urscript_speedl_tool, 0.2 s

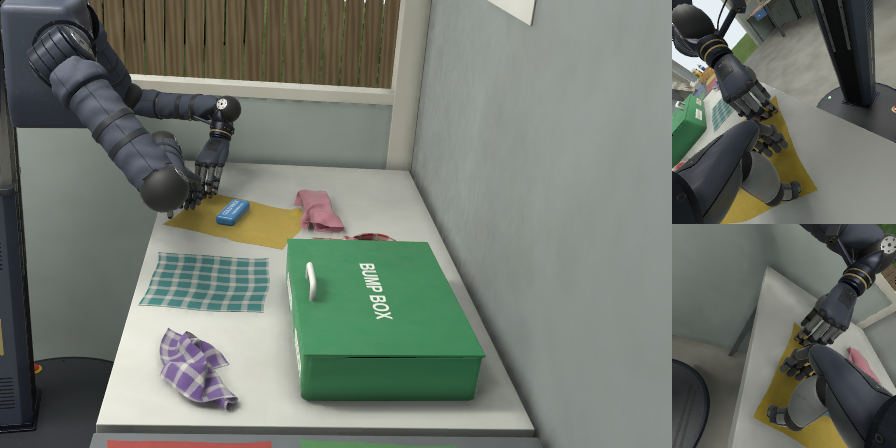R -335 803 1905, 0 100 0, 28 0 96, 52, tips 15 14 124, 21 81 126, 4 80 125, -13 81 121, -27 83 109. L -285 804 2058, 0 100 0, 26 0 96, 52, tips 15 -14 124, 21 -80 125, 4 -81 125, -13 -81 122, -28 -83 109. Base. Camera 832, 3 39 92, 100 -8 0

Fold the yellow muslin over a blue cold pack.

speedl(in_tool([-0.011, 0.006, 0.025, 0.00, 0.00, 0.00]), a=5) # right
rq_move(118) # right
set_thumb([0.000, 0.000, 0.000]) # right
set_index([0.000, 0.000, 0.000]) # right
set_middle([0.000, 0.000, 0.000]) # right
set_ring([0.000, 0.000, 0.000]) # right
set_little([0.000, 0.000, 0.000]) # right
speedl(in_tool([-0.007, -0.002, 0.027, 0.00, 0.00, 0.00]), a=5) # left
rq_move(117) # left
set_thumb([0.000, 0.000, 0.000]) # left
set_index([0.000, 0.000, 0.000]) # left
set_middle([0.000, 0.000, 0.000]) # left
set_ring([0.000, 0.000, 0.000]) # left
set_little([0.000, 0.000, 0.000]) # left
set_base([0.000, 0.000, 0.00])
